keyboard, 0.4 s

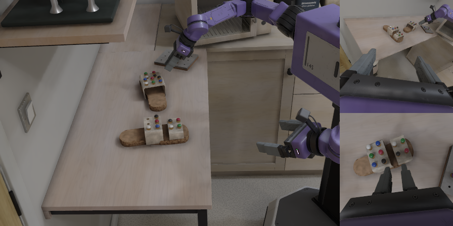R -70 919 1565, -59 81 -1, -1 1 100, 26. L 221 769 908, -64 38 67, 69 -9 72, 94. Camera 1024, -4 59 80, 100 7 0

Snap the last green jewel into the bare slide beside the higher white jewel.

R> d19 f14 w88 e5
